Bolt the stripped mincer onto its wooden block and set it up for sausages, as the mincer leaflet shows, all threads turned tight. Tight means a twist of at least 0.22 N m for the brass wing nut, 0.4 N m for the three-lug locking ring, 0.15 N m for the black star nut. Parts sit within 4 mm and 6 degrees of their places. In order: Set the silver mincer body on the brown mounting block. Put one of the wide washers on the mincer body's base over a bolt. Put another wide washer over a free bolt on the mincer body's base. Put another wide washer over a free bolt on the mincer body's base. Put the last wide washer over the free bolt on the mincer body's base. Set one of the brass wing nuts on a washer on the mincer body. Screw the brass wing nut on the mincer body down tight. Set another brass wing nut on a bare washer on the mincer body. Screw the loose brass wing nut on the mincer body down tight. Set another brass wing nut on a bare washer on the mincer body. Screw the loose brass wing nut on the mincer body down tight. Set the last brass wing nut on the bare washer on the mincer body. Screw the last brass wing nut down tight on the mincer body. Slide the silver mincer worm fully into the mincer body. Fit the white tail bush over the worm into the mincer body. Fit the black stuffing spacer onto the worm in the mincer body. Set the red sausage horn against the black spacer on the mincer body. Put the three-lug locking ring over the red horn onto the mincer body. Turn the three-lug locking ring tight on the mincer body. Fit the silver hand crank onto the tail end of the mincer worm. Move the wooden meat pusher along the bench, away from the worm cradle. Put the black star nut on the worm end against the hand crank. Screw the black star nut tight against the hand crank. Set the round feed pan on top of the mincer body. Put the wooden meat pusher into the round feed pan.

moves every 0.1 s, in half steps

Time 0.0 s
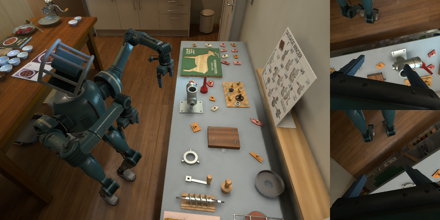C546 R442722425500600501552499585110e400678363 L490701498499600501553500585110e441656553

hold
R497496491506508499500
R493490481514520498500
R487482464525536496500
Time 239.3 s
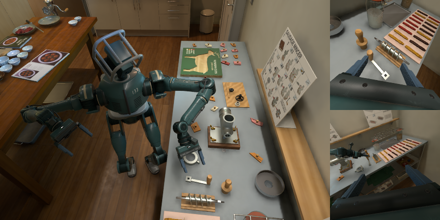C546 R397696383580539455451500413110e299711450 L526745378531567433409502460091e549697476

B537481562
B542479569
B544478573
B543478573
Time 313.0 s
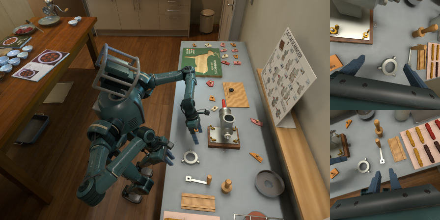C546 R496726378549587490478501402023e418696331 L534753426530587462464473411108e527708522

L456560429520532462500
L459554435517528466500
L469540449514522474500
L479528465509516481500
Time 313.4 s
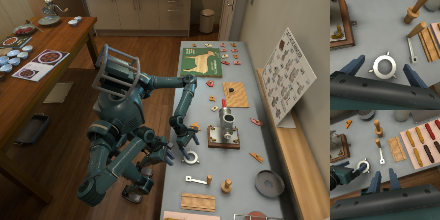C546 R496726378549587490478501402023e418696331 L525764412543583465442496418108e527709502

L490514482
L497506495500502498500
L500500500500500500500
hold
hold
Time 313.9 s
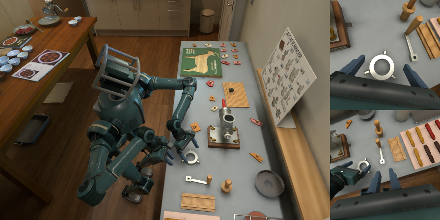C546 R496726378549587490478501402023e418696331 L524766410546582465440500420108e526710499

hold
L500516502
L502534502500498500500
L501548504
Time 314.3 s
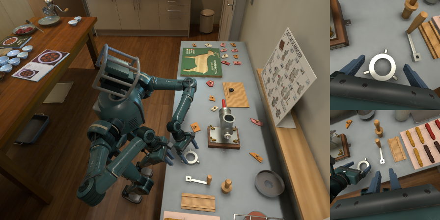C546 R496726378549587490478501402023e418696331 L524770410546582465440500420108e526712498

L500552502500496500500e501522494
L500546502
L500536502
L500522502
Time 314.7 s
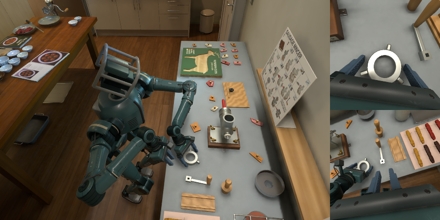C546 R496726378549587490478501402023e418696331 L524779411546582466441500419108e526716497

hold
hold
L500502500500500500468
hold
hold
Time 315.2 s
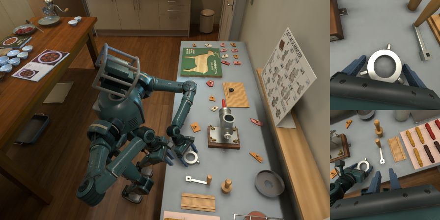C546 R496726378549587490478501402023e418696331 L524779411547582466442500419098e526717497

hold
hold
hold
hold
hold
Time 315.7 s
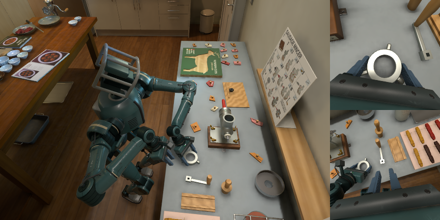C546 R496726378549587490478501402023e418696331 L524779411547582466442500419087e526717497

L499478504500498502500
L499454510501494504500
L488428528501484508500
L474420553502470516500
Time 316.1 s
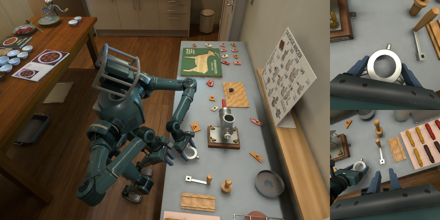C546 R496726378549587490478501402023e418696331 L522769415545585471449498414087e526713499

L465422574501458522500e502458531
L461434583502452525500e503466537
L458440589502450527500e502472543
L457442589502450529500e499474544
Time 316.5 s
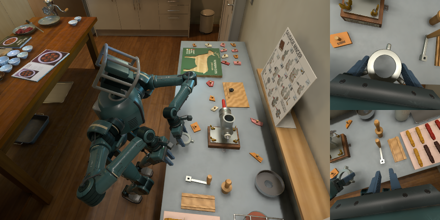C546 R496726378549587490478501402023e418696331 L514756433536592486482492402087e527706507

L457442589504448529500
L457442587504448527500
L457442585504450527500e489452559
L455440586502450529500e483448570
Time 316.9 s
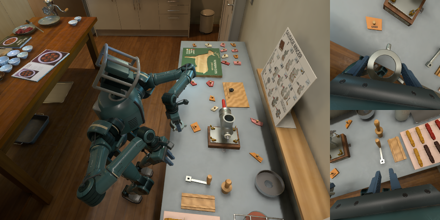C546 R496726378549587490478501402023e418696331 L505744451519598499520495402087e526699518

L453440586502450529500e481460574
L457442587502450527500e472458583
L466444592500448526500e462468604
L477448600494450525500e454496619
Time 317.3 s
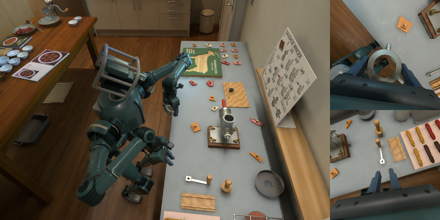C546 R496726378549587490478501402023e418696331 L497732470500600502554502416087e520691537

L499462605489456519500e443524637
L521478606484462512500
L537490607479466505500
L547496606478470501500
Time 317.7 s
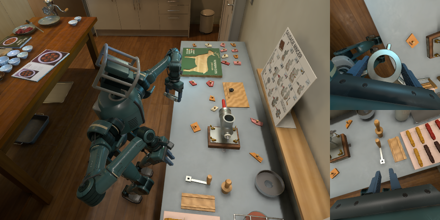C546 R496726378549587490478501402023e418696331 L502728492494599487575496434087e505699566

L551498605478472499500
L551498603478472499500
L553500603478472499500
L553498605476472498500
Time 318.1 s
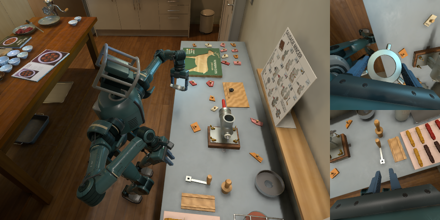C546 R496726378549587490478501402023e418696331 L513728514498595470586486451087e481712584

L555498605476472498500
L558498600476472498500
L573506584476472500500
L588514558473474504500
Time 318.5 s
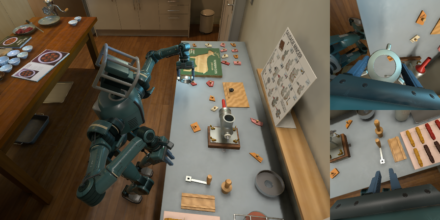C546 R496726378549586490478501402023e418696331 L526729533506588453594479473087e465717589

L599524513474482510500
L603532475476490513500
L602534451480494513500
L602534442480496515500
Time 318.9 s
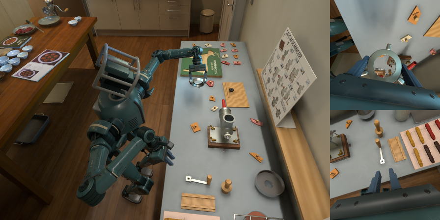C546 R496726378549587490478501402023e418696331 L547735527501579439597485482087e476714586

L600534438480496515500
L598534440480496513500e591490449
L600534440480496513500e590492439
L600534442480496513500
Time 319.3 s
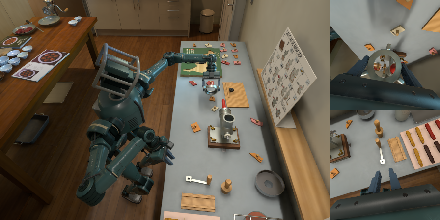C546 R496726378549587490478501402023e418695331 L568743515494569428599494486087e496712576

L591532445482496513500
L578526451484496510500
L560518462487498508500
L543512472491498505500
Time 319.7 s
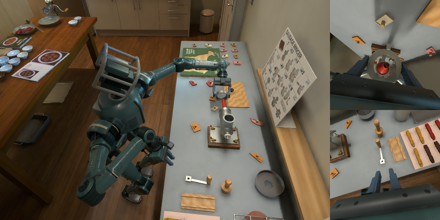C546 R496726378549587490478501402023e418695331 L583748506490560421599501488087e512715560

L522506485496498501500
hold
hold
hold
hold
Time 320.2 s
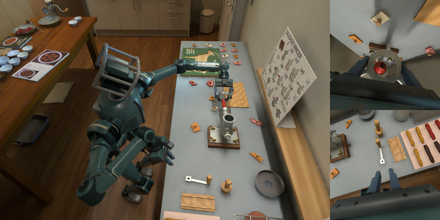C546 R496726378549587490478501402023e418695331 L585749505490560420599500488087e515715556

L497496479
L494496457498500502500
L491496438
L490498430
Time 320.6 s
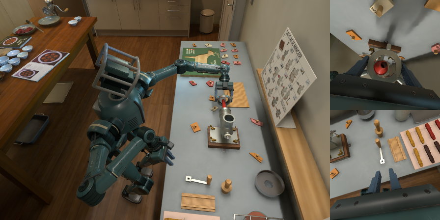C546 R496726378549587490478501402023e418695331 L583749495490559420599501488087e515716556

L491498428500500500500
L492498432
L494498445
L494496457
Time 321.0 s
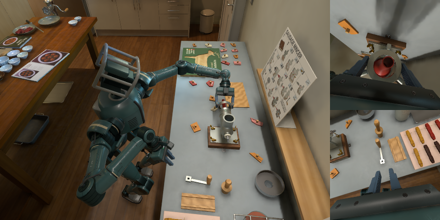C546 R496726378549587490478501402023e418695331 L582749482490559420599501488087e517716553

L495496467
L496498471e505492493
L496498473
L497498479
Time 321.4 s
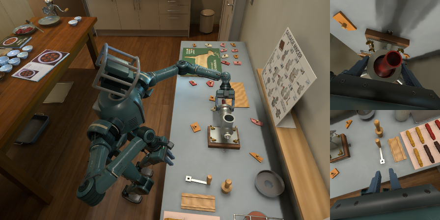C546 R496726378549587490478501402023e418695331 L581749476490559420599501488087e518715551

L498498484
L498498486
hold
hold
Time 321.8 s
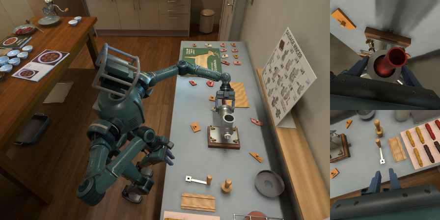C546 R496726379549587490478501402023e418695331 L580749474490559420599501488087e518715551

hold
L503498496497498477500
L503498494495498455500
L505498497494498445500
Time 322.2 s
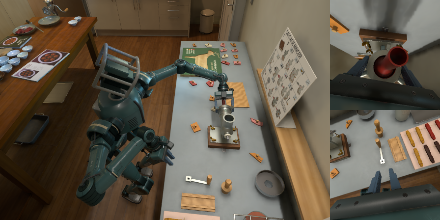C546 R496726378549587490478501402023e418695331 L581748473502558419597480489087e516715555

L507498497494500445500
L506498499492500446500
L506498499492500444500
L506498499494500445500
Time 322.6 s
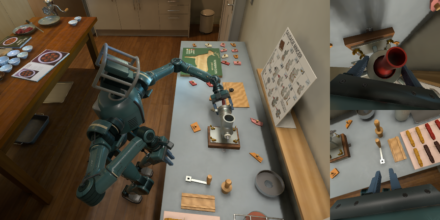C546 R496726378549587490478501402023e418695331 L582748473524548416581443490087e509718564

L504498499494500445500
L504498501494500447500
L504496501494500447500
L502496498494500447500
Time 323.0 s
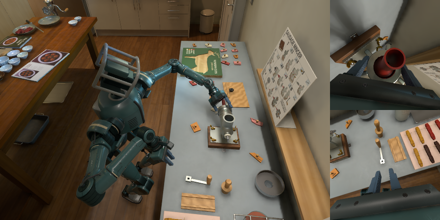C546 R496726378549587490478501402023e418695331 L582747473540531414552415494087e504723569

L502496500493500450500
L503498509497500467500
L502500514
hold
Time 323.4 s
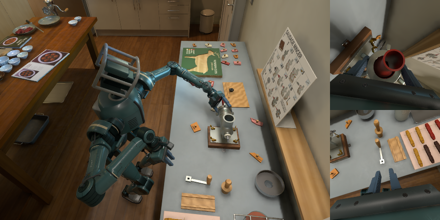C546 R496726378549587490478501402023e418695331 L583747473545520413535406496087e501728570

L502500514
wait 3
L502502510502498500521
L501502506
hold
